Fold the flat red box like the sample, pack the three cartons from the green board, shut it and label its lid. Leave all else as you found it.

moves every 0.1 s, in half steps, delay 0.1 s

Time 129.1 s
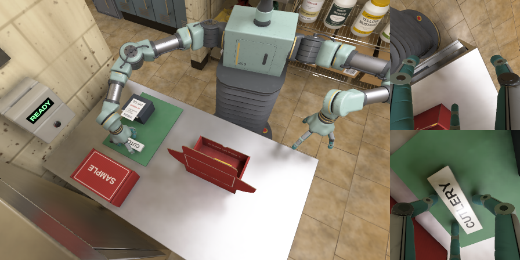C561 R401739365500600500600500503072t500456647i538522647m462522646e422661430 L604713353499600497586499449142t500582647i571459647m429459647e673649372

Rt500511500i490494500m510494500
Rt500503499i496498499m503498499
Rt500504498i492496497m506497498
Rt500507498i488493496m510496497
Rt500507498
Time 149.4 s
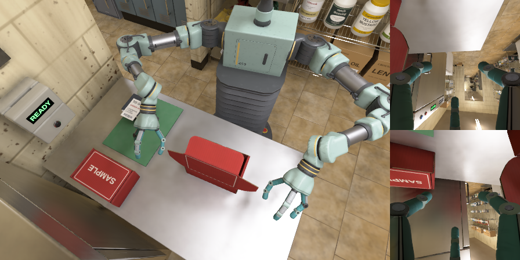C561 R437694335485561422577458452100t500442647i550529647m450529646e417662445 L554693280450561438586542471099t500558646i550471647m450471647e646659350

R499498502 L497498503
R497496503
hold
hold
hold
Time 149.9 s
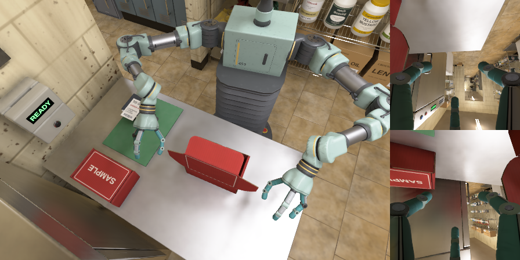C561 R437694335485561423577458452100t500442647i550529647m450529646e417662445 L554693280450561438586542471099t500558646i550471647m450471647e645660350

hold
R513498501 L494496510
R522498498 L488496516
R531498498 L481496520
R531496498 L481498522
R527496501 L485498521
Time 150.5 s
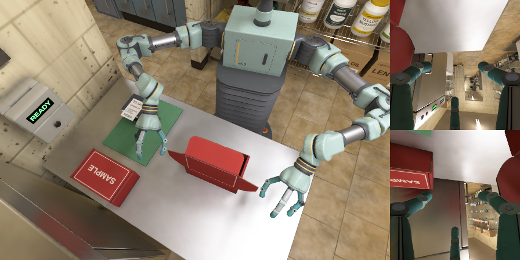C561 R440694334485561422577458452100t500442647i550529647m450529646e417662443 L552693282450561438586542471099t500558646i550471647m450471647e644659350

R524496504 L491498519
R519496509 L495496520
R518496514 L500496521
R517496516 L503496524
R520496519 L502496529i501498500
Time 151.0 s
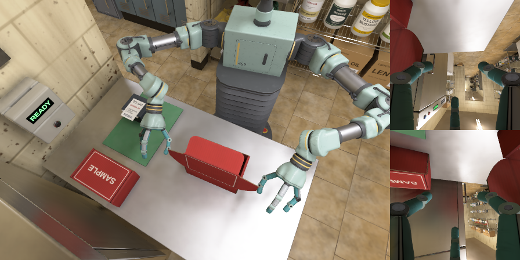C561 R444694335485561423577458452098t500442647i549527647m450529646e418662442 L550693285450561438586541471098t500558646i549473647m450471647e644659350

R520496521 L502498531i502496500
R521496523i502504499 L502496531
R517498516i503506499 L503496524i504493500
Ri504508499 Li505492499
R507496504i506509499 Li505491499
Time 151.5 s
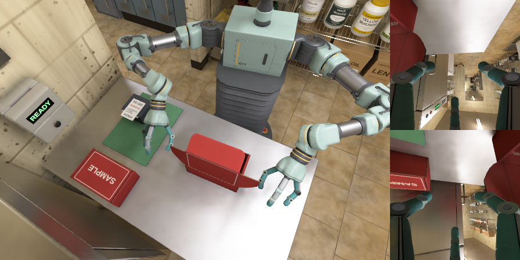C561 R447694339485561423577458452096t500442647i547524647m450529646e417662443 L551693290450561438587541471096t500558646i547476647m450471647e647659351

Ri507510499 Li506490499
Ri507511499 Li506489499
Ri507512499 Li507488499
Ri508512499 Li507487498
Ri508512499 Li507487498
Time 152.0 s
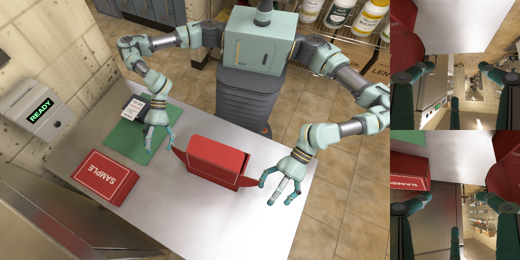C561 R447694339485562423577459452097t500442647i548525647m450529646e417662444 L551693290451561438587541471097t500558646i548475647m450471647e647659351

Ri508513499 Li507487498
Li507486498
R512498505i508513498 L493498512i508486498
R522498513500496500500i508513498 L492498525501502502500e498492501
R533498516500492500500i509513498 L489496536501508502500i508486498e505494503
